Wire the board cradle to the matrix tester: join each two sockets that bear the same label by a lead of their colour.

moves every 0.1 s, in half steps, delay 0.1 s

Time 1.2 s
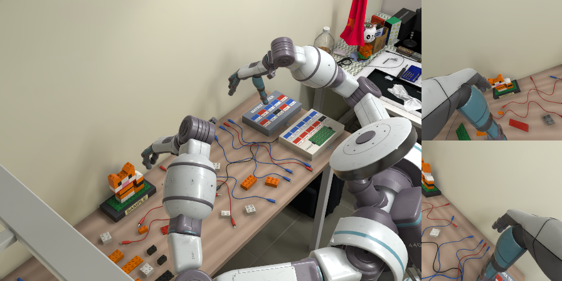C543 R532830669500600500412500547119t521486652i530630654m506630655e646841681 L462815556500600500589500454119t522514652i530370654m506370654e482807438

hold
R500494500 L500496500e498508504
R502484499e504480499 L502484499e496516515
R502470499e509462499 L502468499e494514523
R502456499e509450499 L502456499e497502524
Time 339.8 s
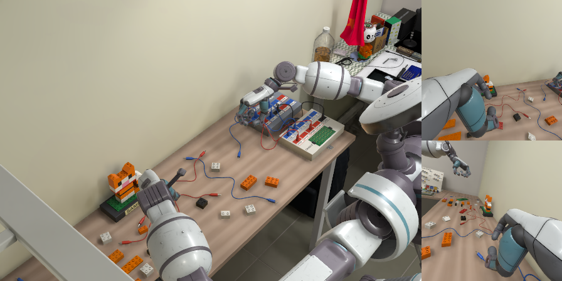C543 R532859656484589457406473481008t524539633i526579635m508554593e674834668 L462821537539582542574500433010t524463634i526420635m508446593e512788395

R485532481478524482500
R487534482478526482500
R488536484478526482500
R489536485481524482500
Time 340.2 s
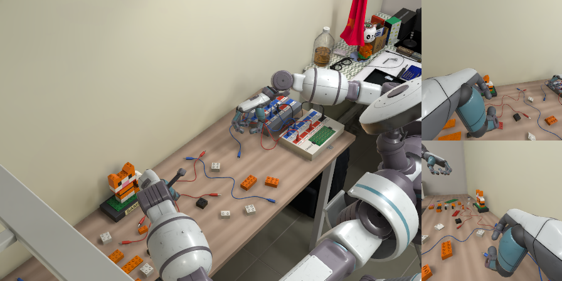C543 R529866651487583446401485502008t524539633i526579635m508554593e674836667 L462821538539582542574500433010t524463634i526420635m508446593e512788395

R492538488482522483500e499502499
R492540491485518486500e499504499
R495544494489514491500e499510496
R497546497
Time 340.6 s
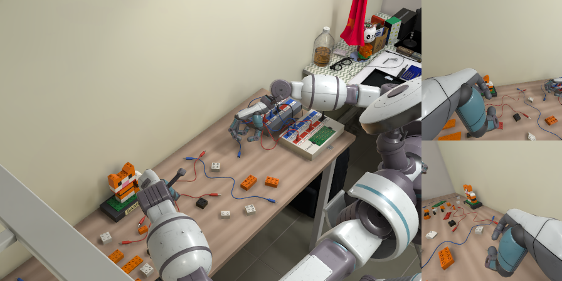C543 R528874648487577438402498518008t524539633i526579635m508554593e673837667 L462821537539582542574500433010t524463634i526420635m508446593e512788395

R500542500499502499500
R501532499
R500520500
R499508501
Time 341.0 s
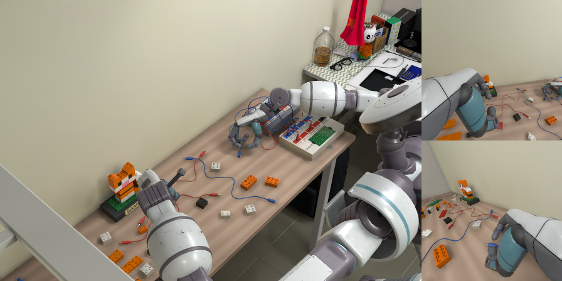C543 R527882648487576437402500519008t524539633i526579635m508554593e673840665 L462821538539582542574500433010t524463634i526420635m508446593e512788395

hold
hold
hold
R497504500
R492506497500502500500
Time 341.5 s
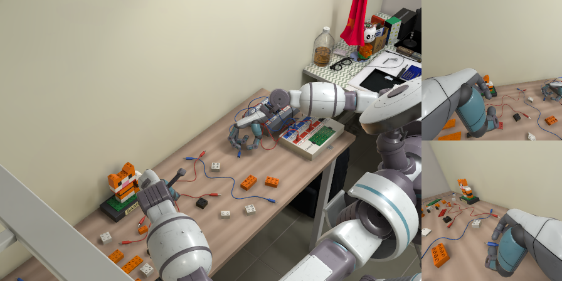C543 R527883648487576437402500519008t524539633i526579635m508554593e673841665 L462820537539582542574500433010t524463634i526420635m508446593e512788395

R486512494
R483516493
R486520494
R490520495
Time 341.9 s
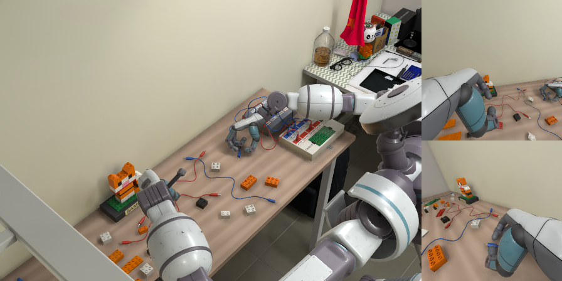C543 R524886647487576437402500520008t524539633i526579635m508554593e670842664 L462821537539582542574500433010t524463634i526420635m508446593e512788395

R496518498
R500514500
R501510501
R500508500
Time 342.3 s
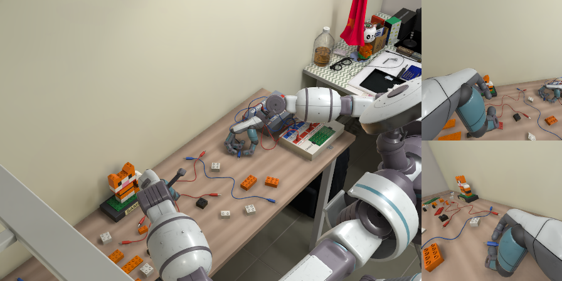C543 R524889647487576437402500520008t524539633i526579635m508554593e669844663 L462820537539582542574500433010t524463634i526420635m508446593e512788395

hold
hold
R500504497500502500500t499501500i500498500
R500506497500504500500t499505500i500495500
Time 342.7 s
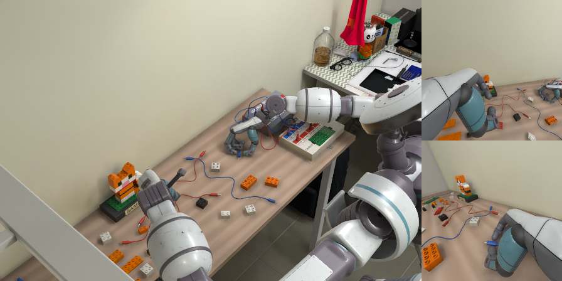C543 R524889647486576437402500521007t525539633i526578635m508554593e669844663 L462821537539582543574500433010t524463634i526420635m508446593e512788395

R501506499500504500500i500495500
Ri500495500
Ri501495500
Rt499502501i501495500
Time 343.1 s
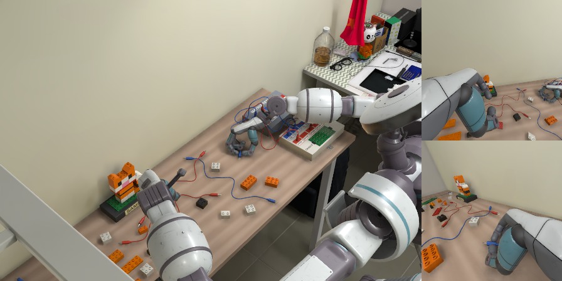C543 R524889647485577437403500522000t525543633i527572636m508554593e670844663 L462820537539582543574500433010t524463634i526420635m508446593e512788395

Rt499503501i500498500
Rt499501500i500498499
Rt499504498i500495497m500500497
Rt499505497i501493496m500499496
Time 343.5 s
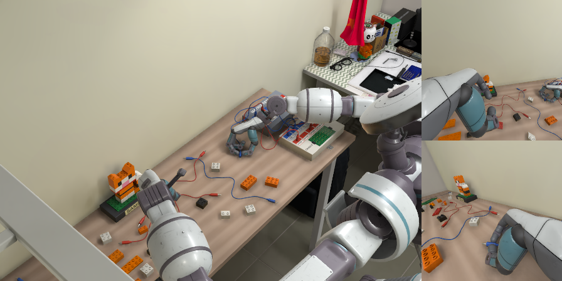C543 R524889647485577437403500522000t525543633i527570636m508554592e670844663 L462820537539582543574500433010t524463634i526420635m508446593e512788395

Ri501494497m500500496
Rm500500496
Rm500500496
Rm500500496
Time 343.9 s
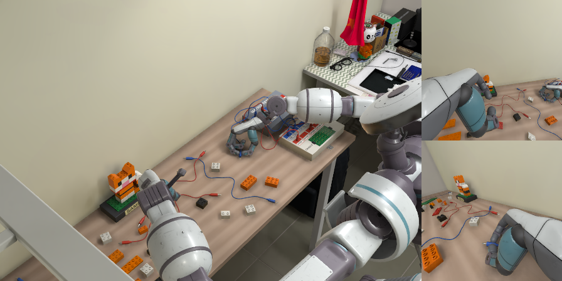C543 R524889647485577437403500522000t525543633i527569635m509554586e670844663 L462820537539582543574500433010t524463634i526420635m508446593e512788395

Rm500500496
hold
Rm500500496
hold
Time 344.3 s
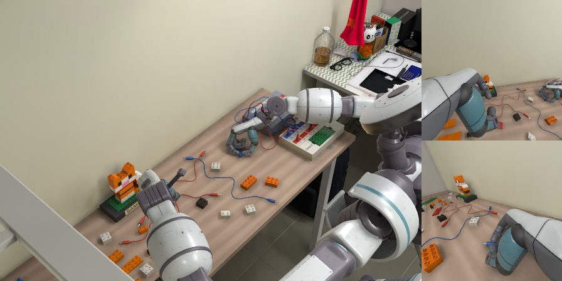C543 R524889647485577437403500522000t525543633i527569635m509554582e670844663 L462820537539582543574500433010t524463634i526420635m508446593e512788395

R500504500t500506497i501494497m500501498
R500500500t500508497i502492496m500502499
R500494500t500509497m500502499
R500486500t500507497i501493497
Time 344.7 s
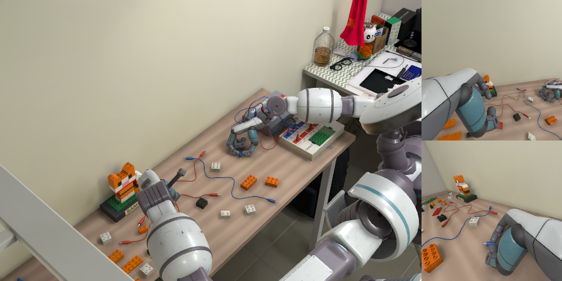C543 R524889647485577437403500522000t525544633i528569635m509556579e670844664 L462821537539582542574500433010t524463634i526420635m508446593e512788395

R500478500t500505498i500495498
R500470500t500504498i500496498e501482510
R500466500
R500468500
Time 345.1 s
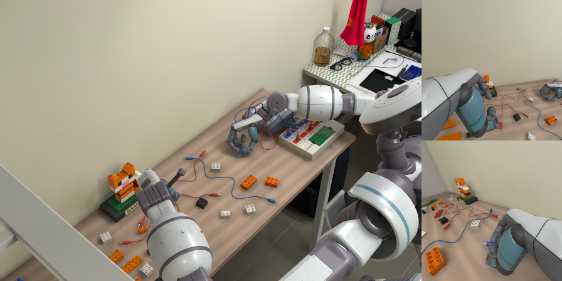C543 R524883647485577437403500523000t524544633i527569635m509556579e671841665 L462821537539582542574500433010t524463634i526420635m508446593e512788395

R500474500
R500486500
hold
hold
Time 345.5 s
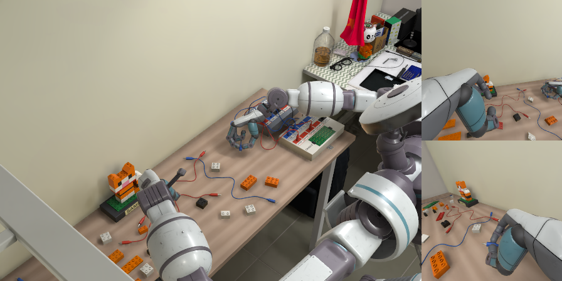C543 R524880647485577437403500523000t524543633i527569635m509556579e671840666 L462820537539582543574500433010t524463634i526420635m508446593e512788395

R501494501503498503500
R505482503507494505500
R511466509512490508500
R515454516516488512500
R520442522522486515500
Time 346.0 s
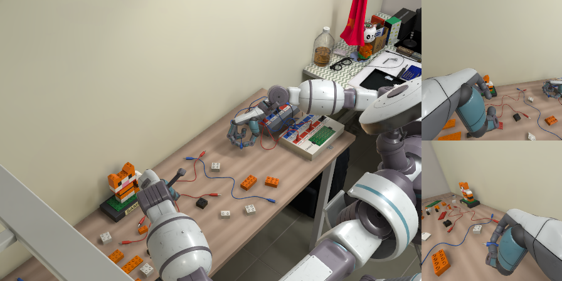C543 R525875648485580442402494517000t524543633i527569635m509556579e673837667 L462821537539582543574500433010t524463634i526420635m508446593e512788395

R523436522523482517500e523470511
R526434523523482517500
R526436523523482517500
R529438523525482518500
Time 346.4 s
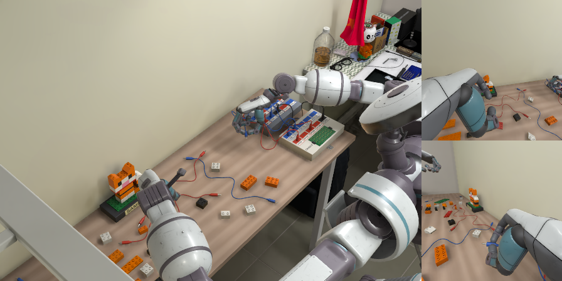C543 R530862653481587454402480503000t524543633i527569635m509556579e678832669 L462820538539582543574500433010t524463634i526420635m508446593e512788395

R530438524525480518500t501504498
R533440527525480515500
R535442527525482515500t501505498
R538444528525482518500t501504498e535474503
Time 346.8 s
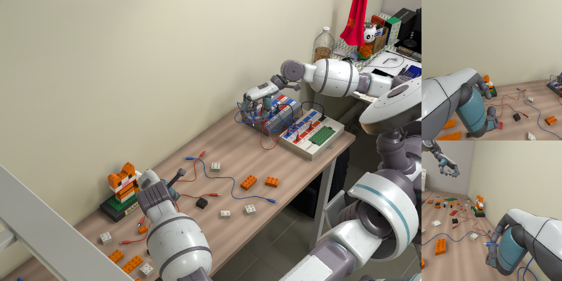C543 R536849659475591468406469485000t525543633i527569635m509556579e685827670 L462821537539582543574500433010t524463634i526420635m508446593e512788395

R540448529525482518500
R544452533523480517500t501506498i501495498
R548460532523480517500t501505498i501496498
R551468535523482517500i501495498
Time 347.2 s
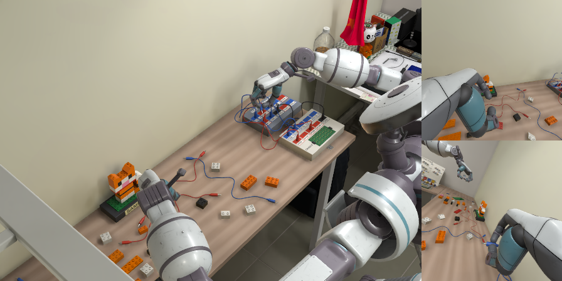C543 R545838666466592481414461466000t525544633i527569635m509556579e693823669 L462821537539582543574500433010t524463634i526420635m508446593e512788395

R555476537523482517500t500506497i501494497
R559484539523482517500t500507497
R562492539525482515500t500508496i501493496e554486489
R562502539526482517500t501509496i501492496e557486486
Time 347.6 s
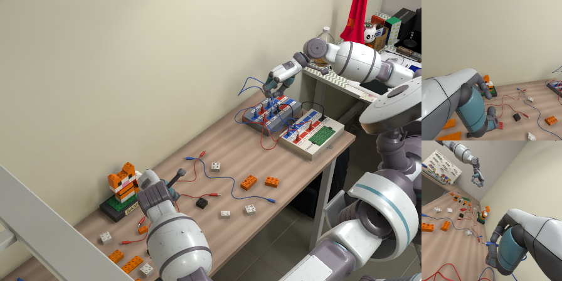C543 R556833674456590492425459449000t525544633i527569635m509556579e704821667 L462821537539582543574500433010t524463634i526420635m508446593e512788395

R563506537525480518500e553488484
R563514535523480517500t501508496i501493496
R563516535525482515500t501509496i502492496
R563522532525482515500
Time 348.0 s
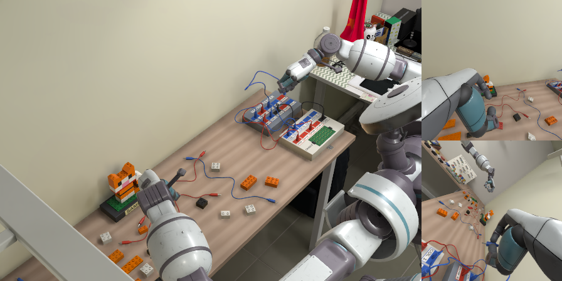C543 R569835682445584501438461432000t525544633i527569635m509556579e716819663 L462820537539582543574500433010t524463634i526420635m508446593e512788395

R565524530525482518500
R564530526525482518500t501508496e555478477
R562534527525482515500
R561536526525482515500t501507496i500493496
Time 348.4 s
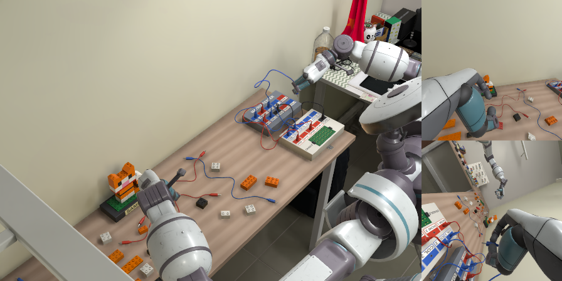C543 R582840689434575508453468418000t525544633i528569636m509556579e727815658 L462820538539582543574500433010t524463634i526420635m508446593e512788395

R560540524525480515500t501506497i500494497
R558542523526480517500i501495497
R557546524525482518500t501505498i501496498
R551550521522484515500t501504498i501497498
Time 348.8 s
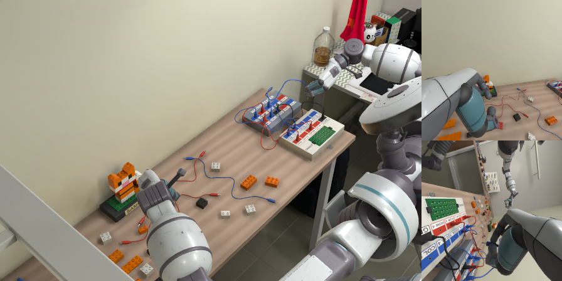C543 R594847694424564512468479407000t525544633i528569635m509556579e735812654 L462821537539582543574500433010t524463634i526420635m508446593e512788395

R542554516519486512500e518514484
R526558511514490509500i500496498e505552482
R517562507507494505500t500505498i500495498e497576479
R507558505t500504498i500496498e491578478
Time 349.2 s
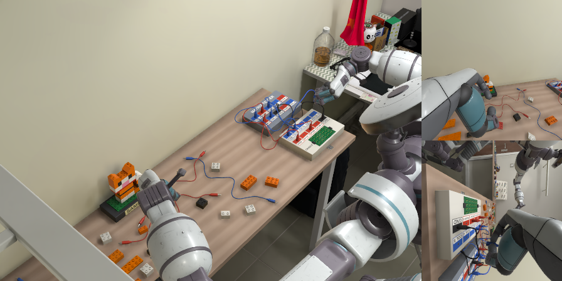C543 R602859697417555511479488403000t525544633i527569635m509556579e737821650 L462821537539582543574500433010t524463634i526420635m508446593e512788395

R501550501501500499500t500505498i501495498e491556484
R500538500t500506497i501493497
R500522500t500504498i501495498
R499512499
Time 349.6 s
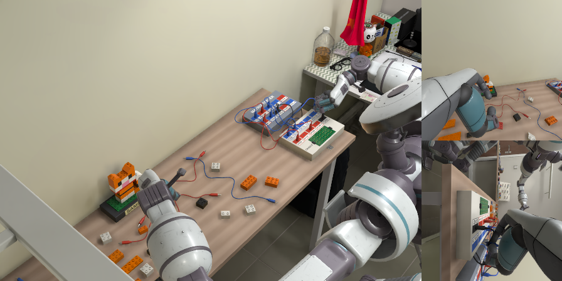C543 R603868698417555511479489403000t525544633i527569636m509556579e735829648 L462820538539582542574500433010t524463634i526420635m508446593e512788395

R499506499
R500504500
R500502500
hold
